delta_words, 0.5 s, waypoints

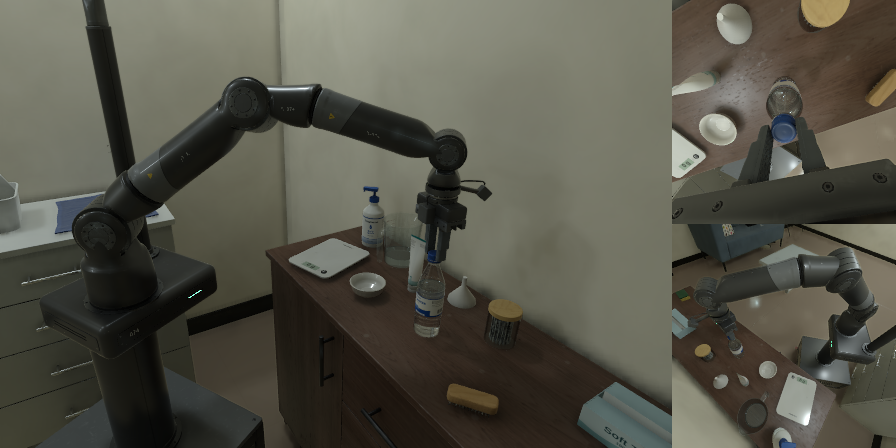R 219 434 831, 0 100 1, 40 1 -92, 29. Camera 643, 0 41 91, 100 -1 0

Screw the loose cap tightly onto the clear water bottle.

R left 1 down 28 away 2 cw 2 tipleft 1 close 29
